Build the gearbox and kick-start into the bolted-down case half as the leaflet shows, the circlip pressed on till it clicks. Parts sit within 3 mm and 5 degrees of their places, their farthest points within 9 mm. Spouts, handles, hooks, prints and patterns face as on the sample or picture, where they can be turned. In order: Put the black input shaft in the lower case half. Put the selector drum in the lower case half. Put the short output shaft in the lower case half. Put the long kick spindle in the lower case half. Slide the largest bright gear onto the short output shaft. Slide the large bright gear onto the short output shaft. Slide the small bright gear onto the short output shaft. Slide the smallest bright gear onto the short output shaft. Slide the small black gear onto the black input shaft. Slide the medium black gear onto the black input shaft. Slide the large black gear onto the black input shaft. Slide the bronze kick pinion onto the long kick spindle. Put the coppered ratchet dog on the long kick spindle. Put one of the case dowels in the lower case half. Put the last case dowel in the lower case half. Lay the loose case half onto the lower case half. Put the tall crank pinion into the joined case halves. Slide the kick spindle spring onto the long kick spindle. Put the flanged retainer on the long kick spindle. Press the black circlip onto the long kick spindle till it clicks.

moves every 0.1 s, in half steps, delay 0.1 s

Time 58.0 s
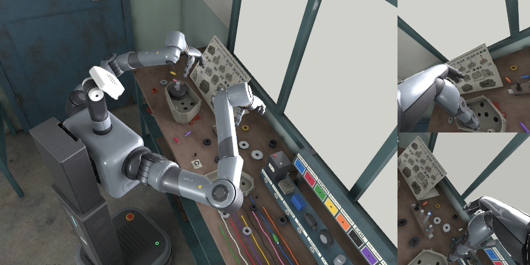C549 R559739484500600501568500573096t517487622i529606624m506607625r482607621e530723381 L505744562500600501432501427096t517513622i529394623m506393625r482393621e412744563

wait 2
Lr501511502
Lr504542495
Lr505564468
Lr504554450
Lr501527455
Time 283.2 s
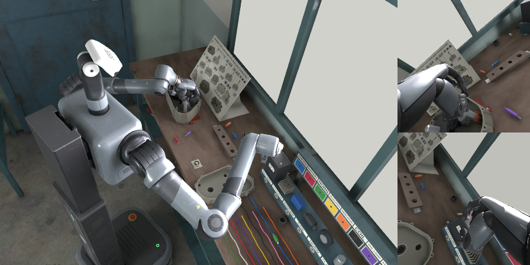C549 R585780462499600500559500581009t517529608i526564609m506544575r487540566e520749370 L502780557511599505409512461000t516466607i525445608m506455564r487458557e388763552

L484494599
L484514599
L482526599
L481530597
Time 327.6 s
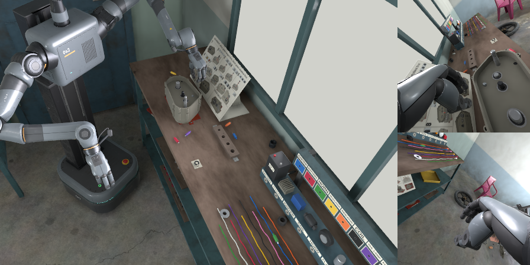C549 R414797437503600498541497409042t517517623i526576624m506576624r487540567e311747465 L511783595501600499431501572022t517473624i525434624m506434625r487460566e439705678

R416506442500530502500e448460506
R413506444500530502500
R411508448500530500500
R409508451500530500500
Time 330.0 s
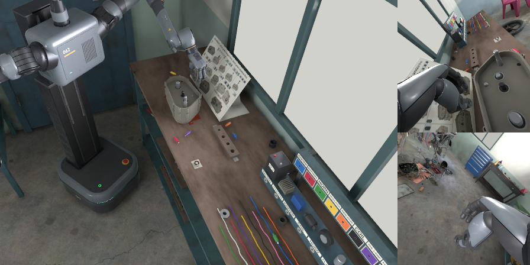C549 R282806407499600499418499443042t517517623i526576624m506576624r487540567e267741504 L511783595501600499429501571022t517473624i525434624m506434625r487460566e439706678

R402508510500528500500
R421506510500522502500
R446502506500516502500
R472500503
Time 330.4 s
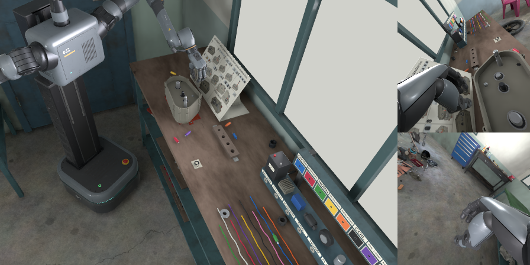C549 R265808409499600500409499458042t517517623i526576624m506576624r487540567e266743507 L511783595501600499429501571022t517473624i525434624m506434625r487460566e439706678

hold
hold
R502500500500500500500
hold
B504500495
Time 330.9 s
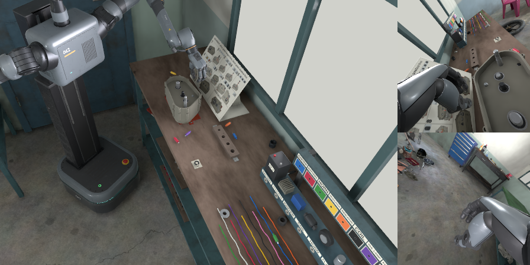C549 R264808409499600500409499459042t517517623i526576624m506576624r487540567e266743507 L511783595501600499429501571022t517473624i525434624m506434625r487460566e439706678

B511500487
B520500477
R504502498 L505504493 B528499468
R502502498 B536499460
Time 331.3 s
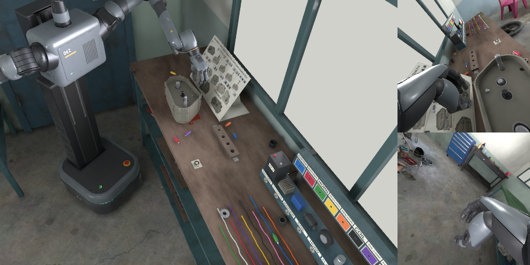C549 R261807410500600500407499463042t517517623i526576624m506576624r487540567e268743508 L516783585501600498433502574022t517473624i525434624m506434625r487460566e451705668

B542498453
B548498447
L500500496 B554497440
R500500498 L500500496 B559496436
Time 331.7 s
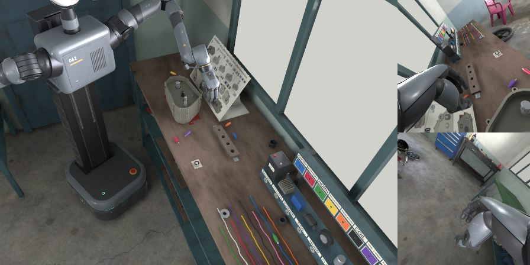C549 R250808414499600500403499478042t517517623i526576624m506576624r487540567e273743509 L529784547501600498445502583022t517473624i525434624m506434625r487460566e479705637

B563496431
R500502498 B566496429
B568495427
B569495424
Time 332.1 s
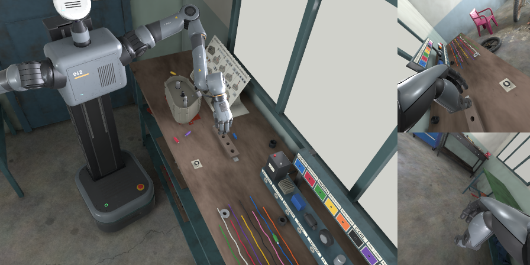C549 R237807420499600500400499499042t517517623i526576624m506576624r487540567e280743509 L538784491500600499464501593022t517473624i525434624m506434625r487460566e509705588

R496502500 L498498498 B570495424
B569495426
B568495427
B564495431
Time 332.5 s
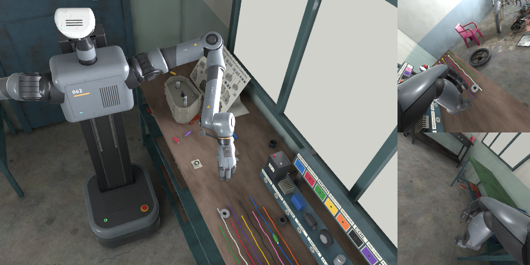C549 R224807432499600500403499523042t517517623i526576624m506576624r487540567e287743508 L534784428500600499487501599022t517473624i525434624m506434625r487460566e528704531

B561496435
B556496440
R500500502 B552497446
B545497452
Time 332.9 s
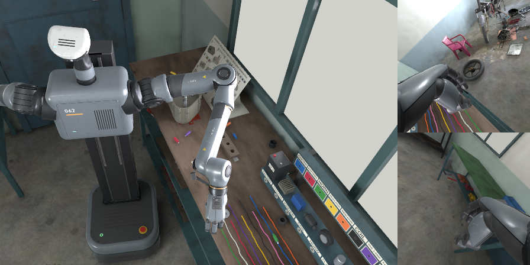C549 R216808443499600501409499542042t517517623i526576624m506576624r487540567e293743505 L518784377500600499507501600022t517473624i525434624m506434625r487460566e534704481

R500500500 L500498504 B538498460
B531498467
L501498506 B524498476
R500500502 B516499484
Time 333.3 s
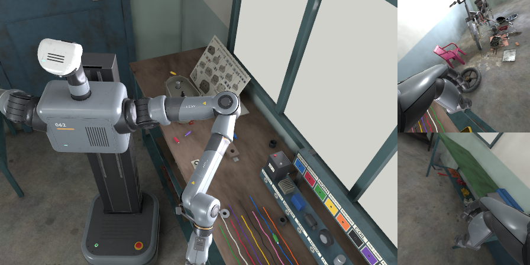C549 R212808450500600501415499553042t517517623i526576624m506576624r487540567e296743503 L504784348500600499519501598022t517473624i525434624m506434625r487460566e533705452

L503498506 B508499493
R502498500 B502499499
B499499503
B499499507
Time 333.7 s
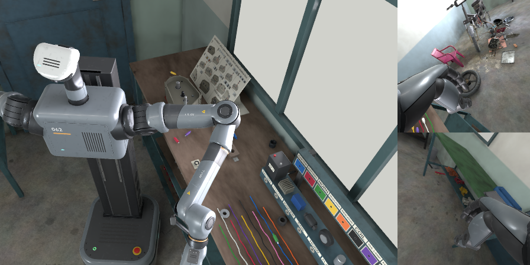C549 R212808449500600501416499554042t517517623i526576624m506576624r487540567e295743501 L502784344500600499521501598022t517473624i525434624m506434625r487460566e533706451

B500499511
L500502496 B500499515
B500499521
R500500500 L502500502 B500499526
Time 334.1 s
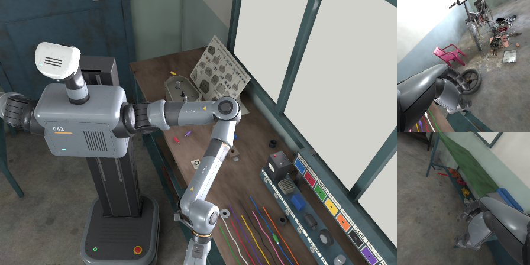C549 R213808442500600501414499551042t517517623i526576624m506576624r487540567e294743496 L507784348500600499517501599022t517473624i525434624m506434625r487460566e534705456

R500498500 B500499530
B500499533
R500500498 B500499536
B500499540
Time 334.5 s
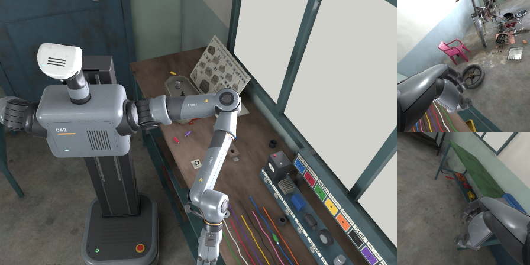C549 R217808423499600500409499542042t517517623i526576624m506576624r487540567e292743484 L519784359500600499507501600022t517473624i525434624m506434625r487460566e535706470

B499499544
L502500502 B499499548
B500499551
R502500500 B500499555
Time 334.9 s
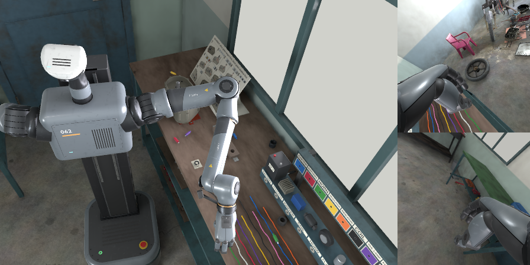C549 R226808398499600500404499529042t517517623i526576624m506576624r487540567e292743468 L534784376500600499493501600022t517473624i525434624m506434625r487460566e534706489

R502500498e498492500 B500499558
B500499561
L500498502 B500499563
B500499566
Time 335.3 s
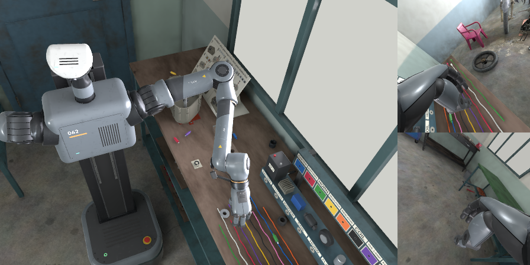C549 R243808366499600500401499511042t517517623i526576624m506576624r487540567e295742447 L550784402500600499475501597022t517473624i525434624m506434625r487460566e529706513

B500499569
B500499572
R502500498 B500498574
B501498576
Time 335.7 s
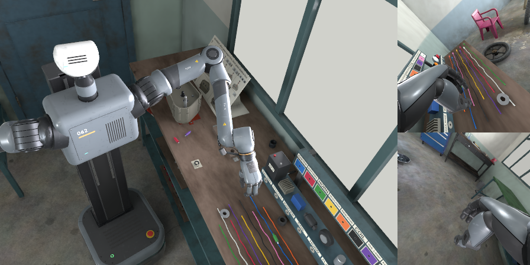C549 R270808334499600500401499489042t517517623i526576624m506576624r487540567e303742423 L562783435500600499455501589022t517473624i525434624m506434625r487460566e517706539

B501498578
B500498581
B500498583
L500500502 B500498583
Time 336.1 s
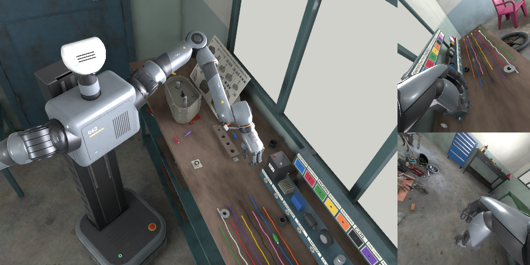C549 R308808305499600500406499466042t517517623i526576624m506576624r487540567e319742400 L566784473501600499435501576022t517473624i525434624m506434625r487460566e497706565

L500500502 B500498583
B500498585
B500498585
B500498585
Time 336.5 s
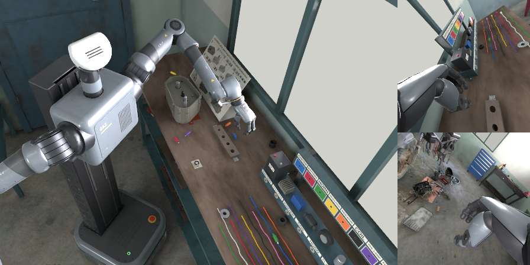C549 R354808285499600500418499443042t517517623i526576624m506576624r487540567e340742380 L561784515501600499417501556022t517473624i525434624m506434625r487460566e470706585

B500498586
B500498586
B500498586
B500498585
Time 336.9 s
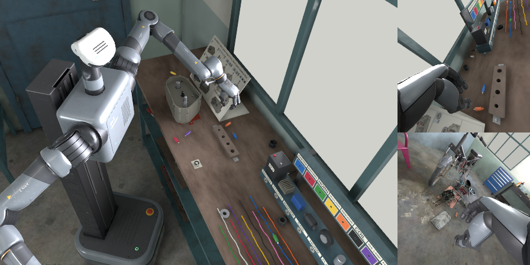C549 R405808279499600500436499423042t517517623i526576624m506576624r487540567e367742366 L544784555501600499405501533022t517473624i525434624m506434625r487460566e438706599

B500498584
B501498584
B502497582
B502497581
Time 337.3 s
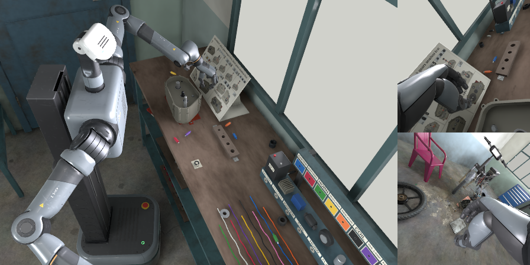C549 R455808286499600500458499409042t517517623i526576624m506576624r487540567e396742360 L518783588501600500400501507022t517473624i525434624m506434625r487460566e405706603

B501497582
B501497581
B502497577
B502497574
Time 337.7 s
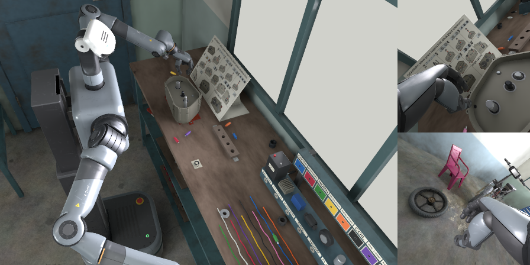C549 R500808304500600499482499402042t517517623i526576624m506576624r487540567e424742361 L486784613501600500402501482022t517473624i525434624m506434625r487460566e373706599

B501497574
B501497573
B501496570
L500500500 B500496566
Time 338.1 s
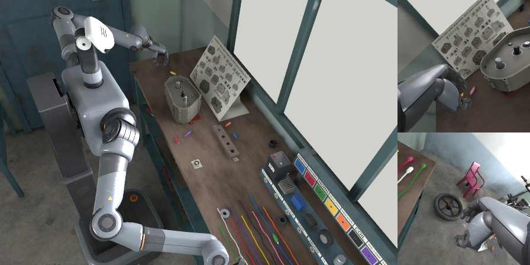C549 R536808330500600499504499400042t517517623i526576624m506576624r487540567e448742369 L453784627501600500408501461022t517473624i525434624m506434625r487460566e346706589

B500496562
R500500498 B500496558
B500496556
B500496555
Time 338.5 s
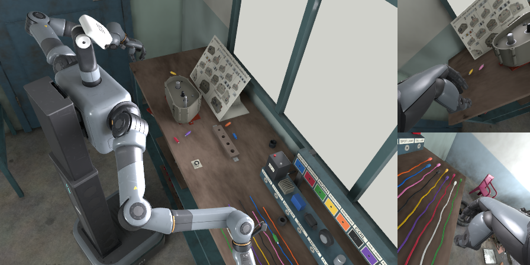C549 R561808357500600499523499403042t517517623i526576624m506576624r487540567e467742378 L423784634501600501417501444022t517473624i525434624m506434625r487460566e325706576

R498500500 L500500500 B500496550
B500496547
R500500498 B500496544
R500500498 B499496540
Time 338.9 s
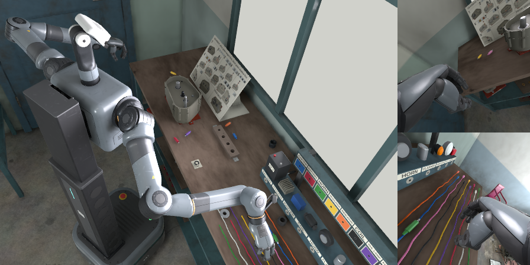C549 R577808383500600499538499407042t517517623i526576624m506576624r487540567e480742389 L398784635501600501427501432022t517473624i525434624m506434625r487460566e311706564

B499496536
B499496531
L502500500 B499496527
B499496524
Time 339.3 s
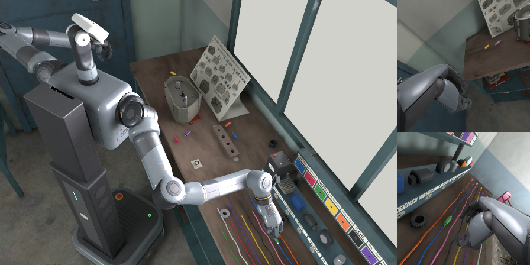C549 R585808401500600499548499412042t517517623i526576624m506576624r487540567e488742397 L381784633501600501435501424022t517473624i525434624m506434625r487460566e303706554

B499496520
R500500498 B499496516
B499496512
B499496507
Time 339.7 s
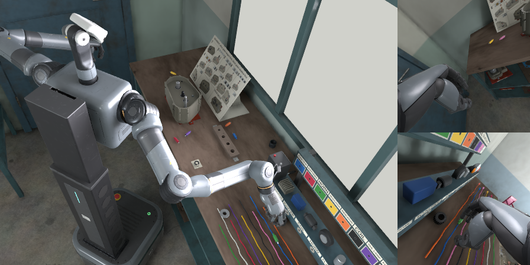C549 R589808412500600499553499415042t517517623i526576624m506576624r487540567e492742401 L372784632501600501439501421022t517473624i525434624m506434625r487460566e299706549

R500500498 L502500500 B499496504
hold
R500500500
hold
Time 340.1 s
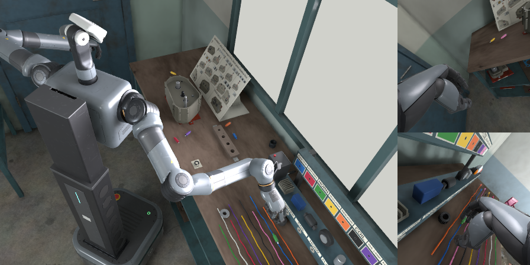C549 R590808413500600499554499416042t517517623i526576624m506576624r487540567e492742402 L370784631501600501440501420022t517473624i525434624m506434625r487460566e298705548

hold
R506478497 B500500500
R515454494e502502502
R525434491e509506507
R533424486
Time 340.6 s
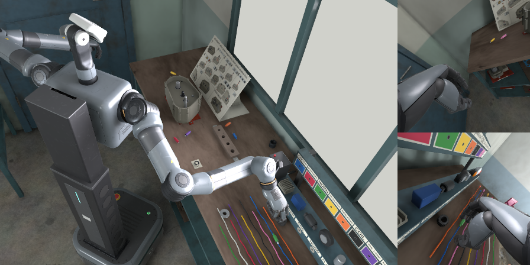C549 R592801413500600500554499416042t517517623i526576624m506576624r487540567e493742402 L370784631501600501440501420022t517473624i525434624m506434625r487460566e298706548

R536436484500502500500
R538456483
R533476486
R521490491
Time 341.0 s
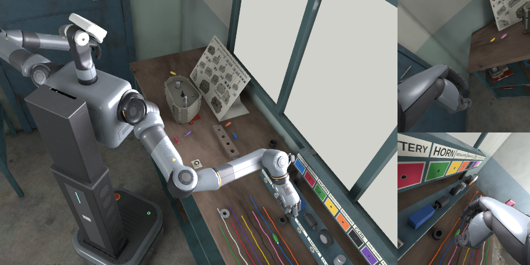C549 R600789409500600500553500415042t517517623i526576624m506576624r487540567e499739405 L370784631501600501440501420022t517473624i525434624m506434625r487460566e298705548

R510496497
R504498500
hold
hold
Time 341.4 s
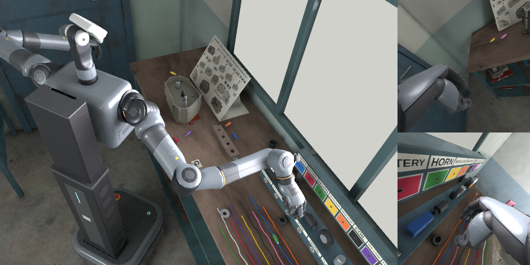C549 R602788408500600500553500415042t517517623i526576624m506576624r487540567e500739405 L370784631501600501440501420022t517473624i525434624m506434625r487460566e298705548

hold
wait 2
R498502498
hold
hold
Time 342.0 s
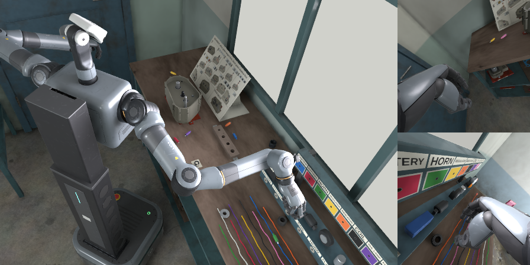C549 R602788408500600500553500415042t517517623i526576624m506576624r487540567e500739405 L370784631501600501440501420022t517473624i525434624m506434625r487460566e298705548

hold
R503490512
R505482524
R505490524
R504502516
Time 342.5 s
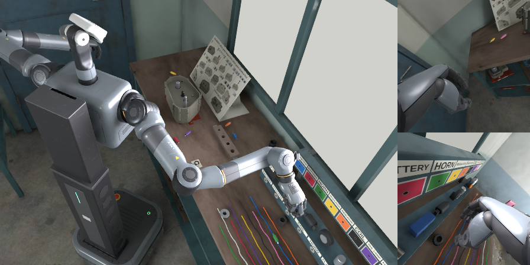C549 R603786411500600500553500415042t517517623i526576624m506576624r487540567e501739406 L370784631501600501440501420022t517473624i525434624m506434625r487460566e298705548

R501504508
R500502502
hold
hold
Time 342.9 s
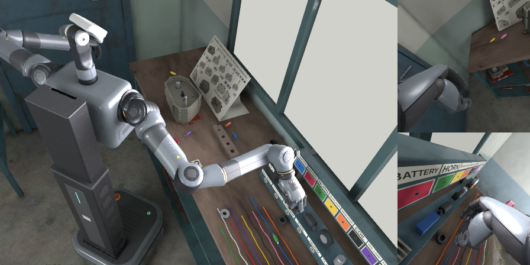C549 R603787413500600500553500415042t517517623i526576624m506576624r487540567e502739407 L370784631501600501440501420022t517473624i525434624m506434625r487460566e298705548

R500500502500500498500
hold
hold
hold
R500486500500504500500e504490500
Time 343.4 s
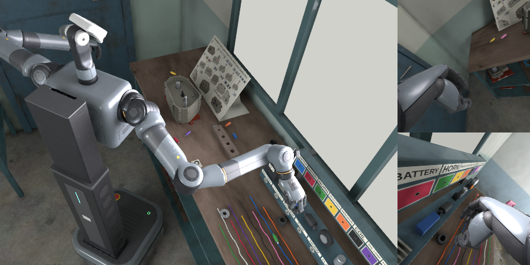C549 R603787413501600499553499415042t517517623i526576624m506576624r487540567e501739407 L370784631501600501440501420022t517473624i525434624m506434625r487460566e298705548

R500476500500510502500e508486503
R500484500500514502500
R500502500500518500500
R502510500500516500500
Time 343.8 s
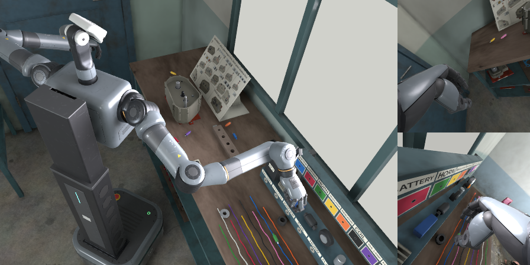C549 R603784413500600500546500411042t517517623i526576624m506576624r487540567e504738408 L370784631501600501440501420022t517473624i525434624m506434625r487460566e298705548

R502514500500512500500
R500510500500508500500
R500506500
R500502500500502500500
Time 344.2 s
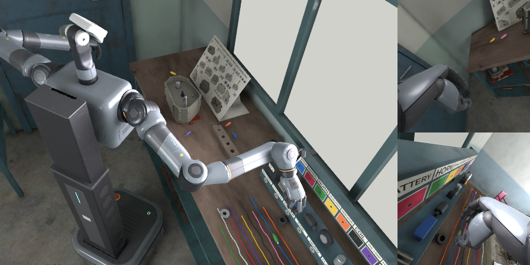C549 R603786413500600500538499408042t517517623i526576624m506576624r487540567e505739410 L370784631501600501440501420022t517473624i525434624m506434625r487460566e298705548

hold
hold
hold
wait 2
R498502498
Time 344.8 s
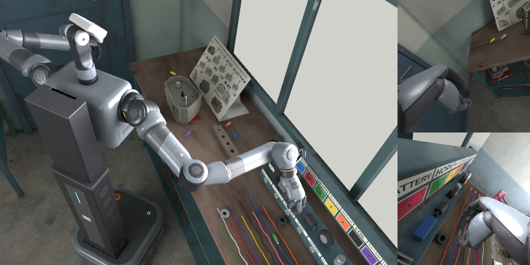C549 R603786413500600500537499407042t517517623i526576624m506576624r487540567e506739410 L370784631501600501440501420022t517473624i525434624m506434625r487460566e298705548

hold
R500500500
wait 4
R500500500502502500500
hold
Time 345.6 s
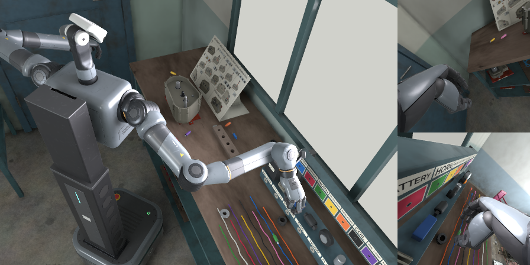C549 R603787413500600500537500407042t517517623i526576624m506576624r487540567e505739410 L370784631501600501440501420022t517473624i525434624m506434625r487460566e298705548

R500500500500500500500
hold
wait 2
R500510500500494500500
R500524500500486500500
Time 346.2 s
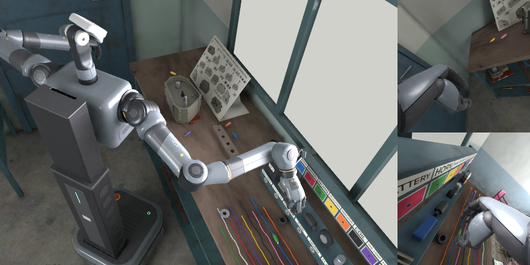C549 R603787413501600500538500407042t517517623i526576624m506576624r487540567e505739410 L370784631501600501440501420022t517473624i525434624m506434625r487460566e298705548

R500550500500482500500
R500572500500480500500e487516495
R500572500500484500500e490514497
R500560500500488500500
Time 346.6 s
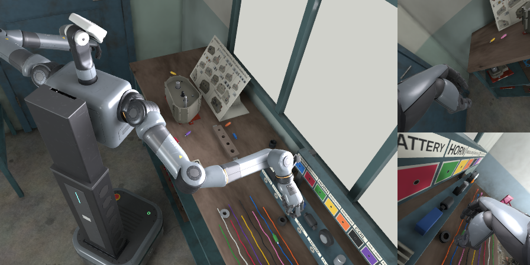C549 R603799413500600500550500413042t517517623i526576624m506576624r487540567e503742409 L370784631501600501440501420022t517473624i525434624m506434625r487460566e298705548

R500542500500492498500
R498524498
R498512500
hold
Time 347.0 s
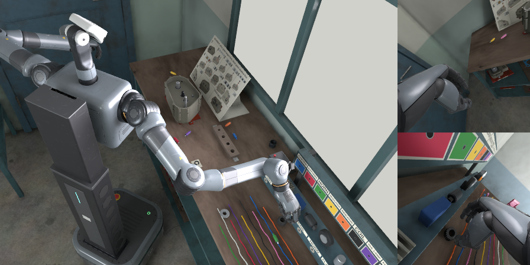C549 R603807413501600500554499416042t517517623i526576624m506576624r487540567e502745409 L370784631501600501440501420022t517473624i525434624m506434625r487460566e298706548

hold
hold
hold
R500518500500498500500
R500538500
